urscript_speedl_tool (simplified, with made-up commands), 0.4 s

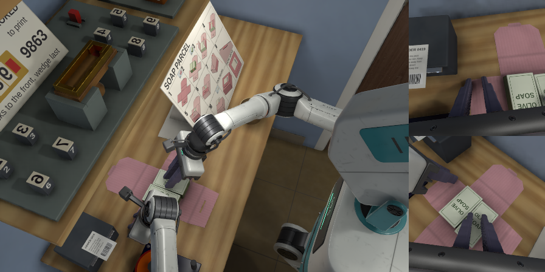R -110 931 449, -45 89 -10, -22 0 98, 20. L -204 962 332, -41 89 20, 36 -5 93, 23. Base. Camera 980, -1 84 55, 100 1 0

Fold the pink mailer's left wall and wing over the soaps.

right: speedl(in_tool([0.002, 0.017, 0.001, 0.00, 0.00, 0.00]), a=5)
right: rq_move(216)
left: speedl(in_tool([0.000, 0.000, 0.000, 0.00, 0.00, 0.00]), a=5)
left: rq_move(210)
set_base([0.000, 0.000, 0.000])
